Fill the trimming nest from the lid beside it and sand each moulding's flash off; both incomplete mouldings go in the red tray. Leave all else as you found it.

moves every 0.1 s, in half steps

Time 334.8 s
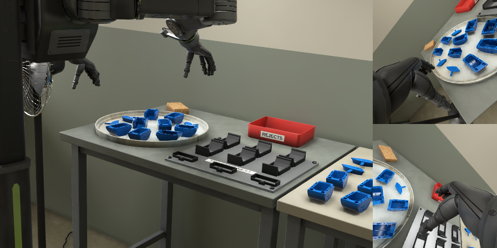C515 R514577680500600500571500570081t513490603i518589604m503590605r489590602l476588586e523517593 L418595702500600500429500430080t513510603i518411604m503410605r489410602l476412586e332574667

R500498498 L500498498
R502496486500498500500
R508490470500496500500
R519480442500490500500
R531468414500484500500
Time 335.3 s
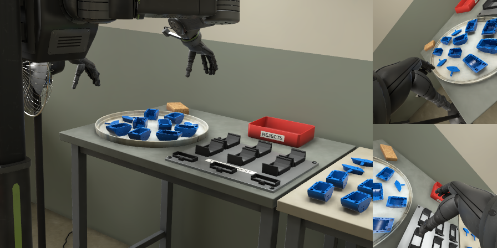C515 R516575674500600500568500573081t513490603i518589604m503590605r489590602l476588586e525516588 L418595702500600500429500430080t513510603i518411604m503410605r489410602l476412586e332574667

R536460391500480500500
R540458379500476500500e510476356
R540458375500474500500e498478348
R542458375500472500500e484482348 L498500498
R542456375500472502500
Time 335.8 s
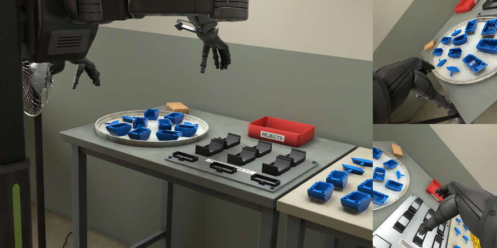C515 R525566648501600501553499585081t513490603i518589604m503590605r489590602l476588586e526512557 L419595702500600500429500430080t513510603i518411604m503410605r489410602l476412586e332574667

R540456375500472502500
R540456377498474500500
R540458379498476500500
R534462395498480500500
R527470420500486500500
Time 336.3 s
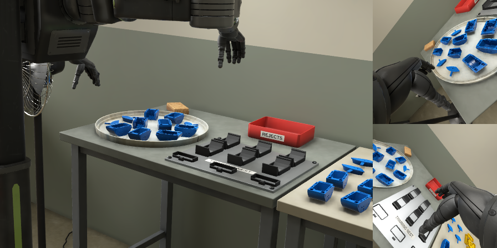C515 R533558624500600500538499592081t513490603i518589604m503590605r489590602l476588586e516514528 L418595702500600500429500430080t513510603i518411604m503410605r489410602l476412586e332574667

R515480450500492500500
R508490476
hold
R498498498
hold
hold
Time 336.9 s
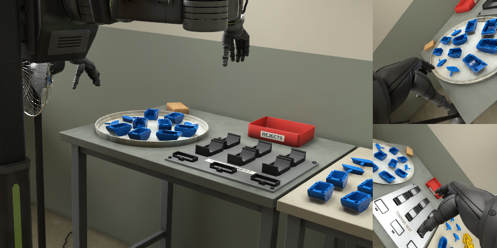C515 R535556618500600500535500594081t513490603i518589604m503590605r489590602l476588586e512515523 L419595702500600500429500430080t513510603i518411604m503410605r489410602l476412586e332574668

hold
hold
R496498498
hold
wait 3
Lm500501500
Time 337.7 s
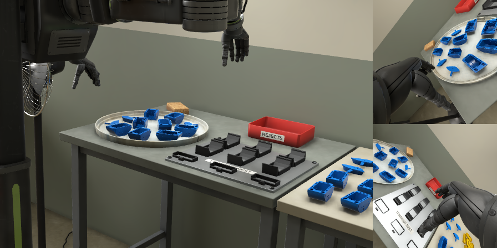C515 R535555618500600500535500594081t513490603i518589604m503590605r489590602l476588586e512515522 L419595702500600500429500430080t513510603i518411604m503410605r489410602l476412586e332574667

Li498500500m500516499r500509501l500502501
R498498500 Li497500500m500537488r500536496l502520506
Li496500500m501546468r502553473l505545497
Li497500500m502534464r502543457l506551473
Lm501515474r502519463l503531461
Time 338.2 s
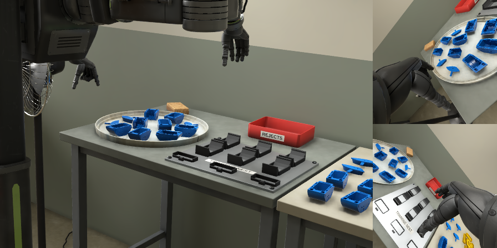C515 R535555618500600500535500594081t513490603i518589604m503590605r489590602l476588586e512515523 L419595702500600500429500430061t513510603i513411604m505462572r491466569l482465572e332574667

Ll502509469
Lm500501494l500500489
Lr500499496l501500496
R498504498 L498504500
R498516498e500516500 L498518500e500518500
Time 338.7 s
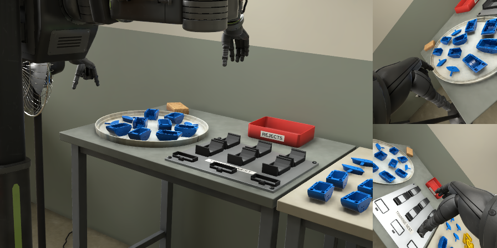C515 R535556618500600500535500594081t513490603i518589604m503590605r489590602l476588586e512515523 L419596702500600500429500430060t513511603i513412604m505464563r491466556l482468551e332574667

R498534498e500534500 L498536500e500536500
R498552500e500550502 L498552498e500550498
R498560500e500554502 L498558500e498552496
R498560500e500552500 L498558498e498552494
R498554498e500550500 L498554498e498550498
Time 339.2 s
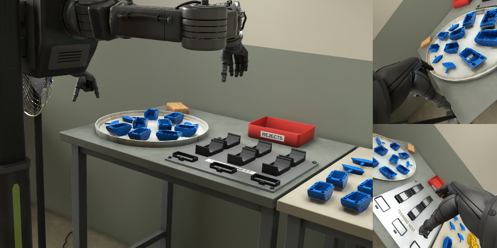C515 R535568618500600500535500594081t513490603i518589604m503590605r489590602l476588586e512524523 L419608702500600500429500430060t513511603i513412604m505464563r491466556l482468551e332584667

R496548498e500550500 L498550498e500550500
R496538498e500548500 L498540500e502550506
R498524498e500538502 L498524500e502540508
hold
R498500500
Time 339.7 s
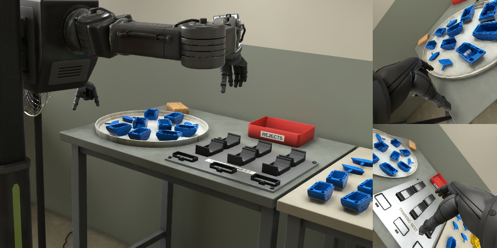C515 R535574618500600500535500594081t513490603i518589604m503590605r489590602l476588586e512533522 L419614702500600500429500430060t513511603i513412604m505464563r491466556l482468551e332593668

hold
hold
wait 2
B499494494
B497482483
B495468470
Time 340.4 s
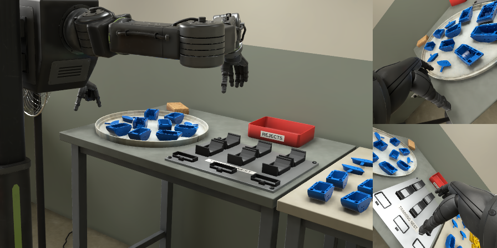C515 R537574614501600500537500593081t513490603i518589604m503590605r489590602l476588586e512533518 L422615700500600499427500431060t513511603i513412604m505464563r491466556l482468551e335593666

B492456459
B490448452
B490445449
B490448451
B491455456
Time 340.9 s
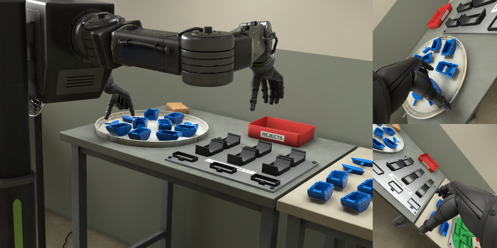C515 R553574565500600501552499585081t513490603i518589604m503590605r489590602l476588586e512533477 L455614670500600500417500445060t513511603i513412604m505464563r491466556l482468551e363593654

B493465466
B496478479
hold
hold
hold
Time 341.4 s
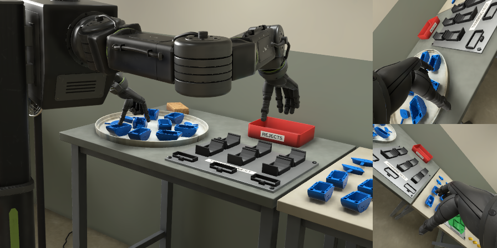C515 R556574547500600501558499581081t513490603i518589604m503590605r489590602l476588586e509533461 L465614658500600500413500450060t513511603i513412604m505464563r491466556l482468551e373593648

hold
hold
hold
hold
hold
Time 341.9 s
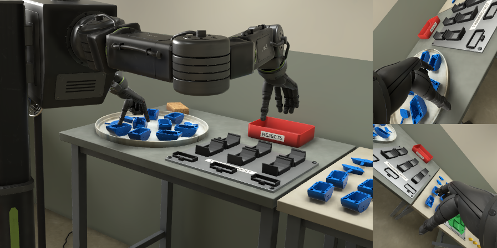C515 R556574547500600501558499581081t513490603i518589604m503590605r489590602l476588586e509533461 L465614658500600500413500450060t513511603i513412604m505464563r491466556l482468551e373593648

hold
hold
hold
hold
L490502520500506500500t500496501i500504501e480472522
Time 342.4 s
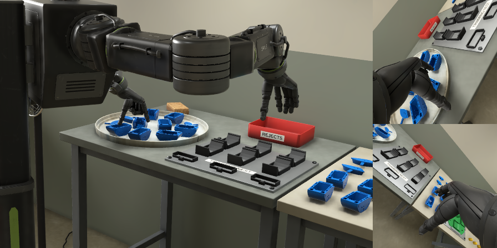C515 R556574547500600500558500581081t513490603i518589604m503590605r489590602l476588586e509533461 L465614658500600500413500450060t513511603i513412604m505464563r491466556l482468551e373593648

L481504546500514500500t500491501i500509501e461442545
L465510583500526498500t500488501i500512501e441414553
L456512609500536496500t500487500i500510499
L450512627502544496500t500488500i500510499e449408541
L448510635502548496500t500488500i500511500e469420538
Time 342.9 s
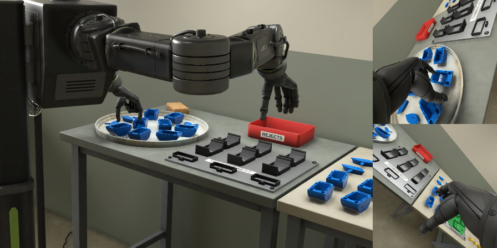C515 R556574547500600500558500581081t513490603i518589604m503590605r489590602l476588586e509533461 L458617676501600500405500470036t513494604i513428605m505464563r491466556l482468551e362576657

L448510639502548494500t500493500i500507500m500500499r500500499l500500499e487436538
L448510639502548494500t501480497i501519497m500500498r500500498l500500498e507452542
L448510637502548494500t500498500i500502500m501500500r500500499l500499500e525472542
L450512629502544494500t500494499i500507499m501500500e539486543
L460518603502534496500t499507501i499493501m500500501r500500501l500500501
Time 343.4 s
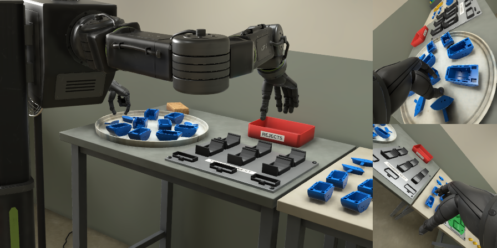C515 R556574547500600500558500581081t513490603i518589604m503590605r489590602l476588586e509533461 L447619707504600499400504506016t513481604i513441605m506464562r492466555l482467550e364567667

L471524570502522498500
L483518536
L492510512502504500500
hold
L498500498
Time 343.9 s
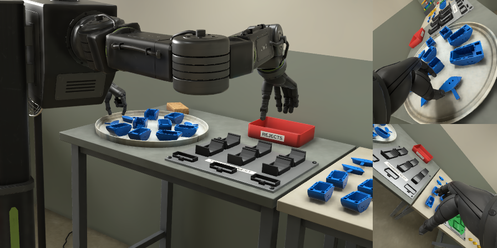C515 R556574547500600500558500581081t513490603i518589604m503590605r489590602l476588586e509533461 L444623716506600499401506516023t512486605i513436605m505464563r492466555l482467550e369567670

hold
L498502500
L498516500
L496532500t500496500i500502500
L496536500t500494500i500504500
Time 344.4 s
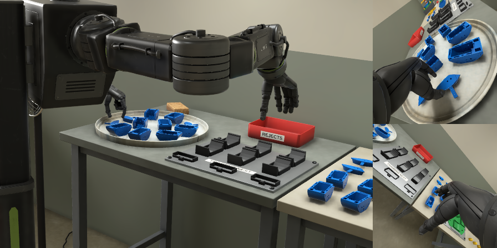C515 R556574547500600500558500581081t513490603i518589604m503590605r489590602l476588586e509533461 L443627716505600499401505515021t512484605i513437605m505464563r492466555l482467550e370569670

L496532498i500504500
L498524498t500495500i500504500
L498520498t500496500i500504500
L498512500t500496500i500504500
Lt500496500i500504500
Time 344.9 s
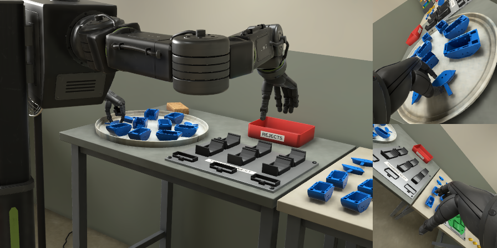C515 R556574547500600500558500581081t513490603i518589604m503590605r489590602l476588586e509533461 L443631716505600499401505515011t512477605i513443605m505464563r492466555l482467550e371572669

Lt500496500i500504500
Lt500495500i500504500
Lt500498500i500501500
Lt501494498i501506498m500500499r500500499l500500499
Lt501492497i501509497m500500497r500500497l501500498
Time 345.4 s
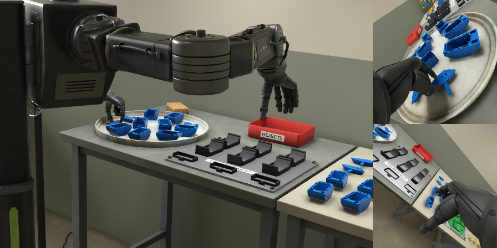C515 R556574547500600500558500581081t513490603i518589604m503590605r489590602l476588586e509533461 L443632716505600499401505515007t513474605i513445605m505464562r492466555l482467550e371572669

hold
L500498498t501491498i501509498m500500497l501500498
L500494498m500500497r500500498l501500498
L500476498r500500498
L500456496m500500497r500500498l500500498
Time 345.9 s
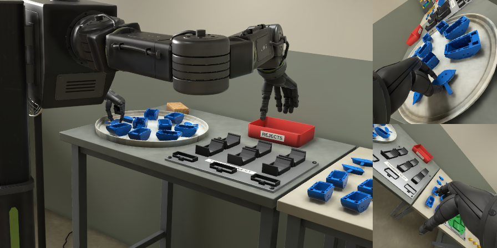C515 R556574547500600500558500581081t513490603i518589604m503590605r489590602l476588586e509533461 L443629716505600500401505516007t513474605i513446605m505464557r492466551l483467547e371571669

L512440484
L527436466m500500497r500500498l500500498e484466508
L553450435
L575470411498500500500
L588488393m500499499r500499498l500499499
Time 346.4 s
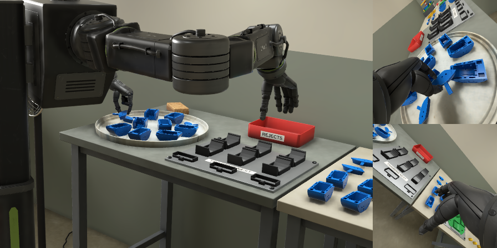C515 R556574547500600500558500581081t513490603i518589604m503590605r489590602l476588586e509533461 L453619705505600500401505515007t513474605i513446605m505463554r492467549l482467545e368565670

L594496387
L594498385
L596498385
L596498385500490498500
L596500383500480498500t500491497m500500499r500499499l500499499e564582485
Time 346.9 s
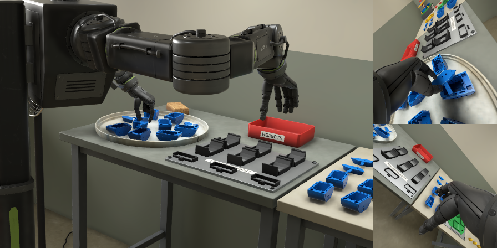C515 R556574547500600500558500581081t513490603i518589604m503590605r489590602l476588586e509533461 L474619680504600500401504512007t513474605i513446605m505463553r492466548l482466544e375568674

L596498385500466498500e577610463
L598498385500456498500e593626443
L598496385500448498500e611626426
L596496389500446498500
L579494409500454498500
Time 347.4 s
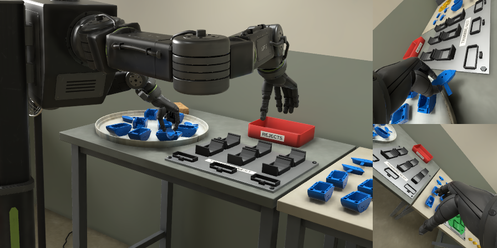C515 R556574547500600500558500581081t513490603i518589604m503590605r489590602l476588586e509533461 L496620655504600501403504478007t512474604i513446605m505463552r492465547l482465543e396593661

L561494429500464498500
L547494441500472498500e572514485
L545494443500476498500e579446569
L543496447500478498500e600378633
L537502455500476500500e624332642
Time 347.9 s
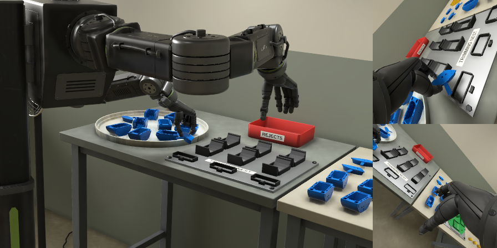C515 R556574547500600500558500581081t513490603i518589604m503590605r489590602l476588586e509533461 L508618640505600502409506458007t512474604i513446605m505463552r492465547l482465543e416592664

L529506464498476500500e642316606
L528504470498474502500e647320560
L528502470498474502500e644340516
L539498455498470504500e660350468
L561498431500462502500e681358411
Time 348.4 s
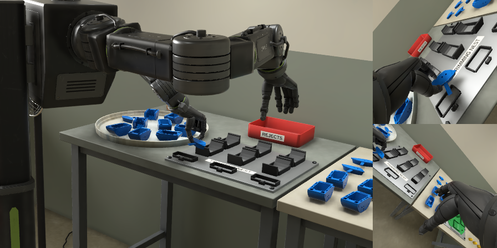C515 R556574547500600500558500581081t513490603i518589604m503590605r489590602l476588586e509533461 L516619630504600502420505441007t512474604i513446605m505463552r492465547l482465543e449556676

L579500411502456502500e680384363
L587506403502454500500e650424342
L575518413500462500500e604466356
L547532439500476500500e562498393
L522534468500488500500e529516440
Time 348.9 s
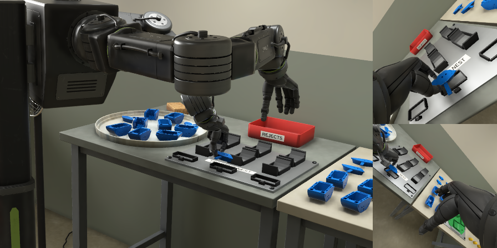C515 R557574546500600500558500581081t513490603i518589604m503590605r489590602l476588586e509533461 L532624613503600504439505421007t512474604i513446605m505463552r492465547l482465543e478540647

L506522488e512516472
L500510496e504508490
hold
hold
hold
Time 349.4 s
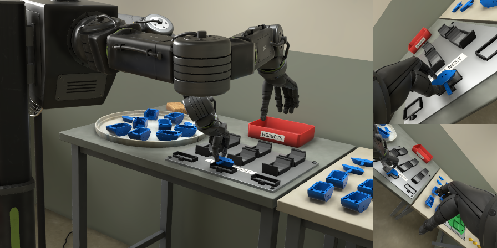C515 R556574547500600500558500581081t513490603i518589604m503590605r489590602l476588586e509534461 L532626612503600504440505420007t512474604i513446605m505463552r492465547l482465543e480542643

hold
hold
L496498502
hold
hold
Lt502491498r499499500
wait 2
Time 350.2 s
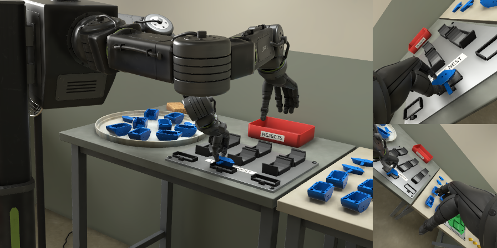C515 R556574547500600500558500581081t513490603i518589604m503590605r489590602l476588586e509534461 L532626612503600504440505420007t513474604i513446605m505463552r491464547l482465543e480542644

L496500504500496500500
L496504504500494500500
L496510504
L498514502e498522498
L498516502e494524504
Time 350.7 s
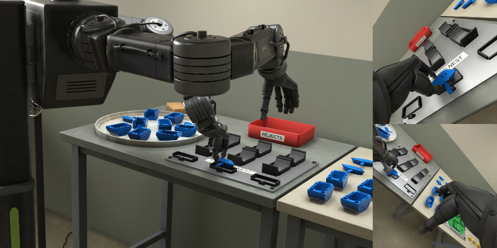C515 R556574547500600500558500581081t513490603i518589604m503590605r489590602l476588586e509533461 L532628612503600504442505419007t513474605i513446605m505463552r491464547l482465543e480544643

L496514502t500493498i501507498e496518502
L496508500t500498499i500502499
L498504500500500498500t500501500i500499500
L498500500t500501500i500499500
Lt500502500i500498500
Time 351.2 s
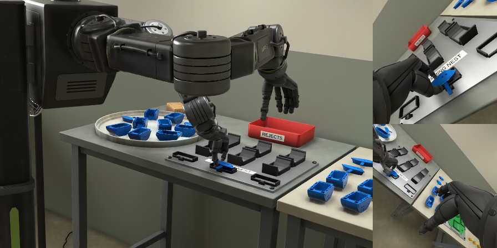C515 R556574547500600500558500581081t513490603i518589604m503590605r489590602l476588586e509533461 L532630612503600504442505419010t513476605i513444605m505463552r491464547l482465543e479546643

Lt500502500i500498500
Lt500506500i500495500m500500502r500501501l500500501
Lt500506500i500496500m500500505r500502503l501502502
Lr500501505l500502504
Lm500500505l500501503
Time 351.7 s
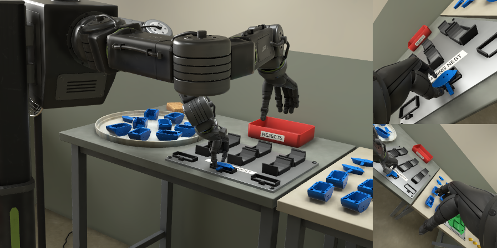C515 R556574547500600500558500581081t513490603i518589604m503590605r489590602l476588586e509533461 L532629613503600504442505419018t513482605i513439605m505463557r491466551l482467546e479546644

Lm500500505r500500502
Lm500501504r500500502l501500501
Lm500500502l501500501
Lm500500501r500500502l500500501
Lm500500501r500500502l500500501
Ll500500501
L498494500l501500501
